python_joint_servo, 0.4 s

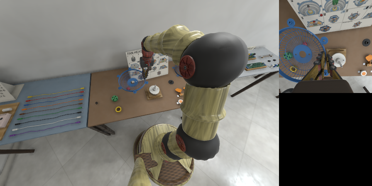R joints -6 3 21 97 1 58 1, 550 57 197, 1 2 -100, 6 -100 -2, 5. Torso joints 113. Base. Camera 44 182 789, 51 -8 -86, -15 -99 0
arm.servo_j([-0.099, 0.050, 0.368, 1.696, 0.020, 1.014, 0.024])
arm.gripper.move(0.005)
torso.move(0.113)
base.move(0.000, 0.000, 0.000)

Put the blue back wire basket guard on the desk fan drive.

arm.servo_j([0.145, -0.051, 0.357, 1.767, 0.013, 1.066, -0.214])
arm.gripper.move(0.000)
